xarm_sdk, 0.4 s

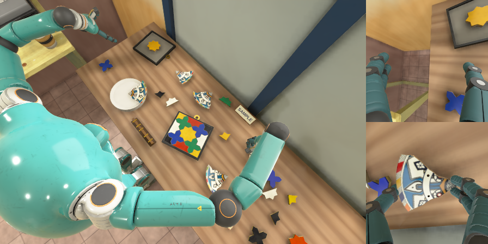R 553 -531 858, -8 -17 -98, 48 86 -19, 87, tips 0 -55 146, 12 49 146, -12 50 146. L 543 433 992, 61 24 -76, -13 -91 -40, 126, tips 0 75 145, 12 -74 147, -12 -74 147. Base. Camera 263 -365 1636, 23 23 -94, 66 -75 -3
right.set_servo_cartesian([553.3, -530.6, 857.7, -169.1, 0.4, 151.0])
right.set_gripper_position(586)
right.move_thumb(0.0, -54.6, 145.6)
right.move_index(11.5, 48.8, 146.0)
right.move_middle(-11.5, 50.2, 146.1)
left.set_servo_cartesian([542.5, 433.1, 992.4, -152.4, -31.1, -23.5])
left.set_gripper_position(850)
left.move_thumb(0.0, 75.1, 145.5)
left.move_index(11.5, -74.1, 146.5)
left.move_middle(-11.5, -74.1, 146.5)
base.move(0.0, 0.0, 0.0)

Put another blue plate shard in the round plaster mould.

right.set_servo_cartesian([542.5, -478.9, 892.6, -174.4, -1.4, 162.1])
right.set_gripper_position(489)
right.move_thumb(0.0, -49.4, 145.9)
right.move_index(11.5, 42.8, 146.1)
right.move_middle(-11.5, 45.7, 146.3)
left.set_servo_cartesian([542.0, 432.9, 992.8, -152.4, -31.2, -23.5])
base.move(-0.1, 0.0, 0.0)
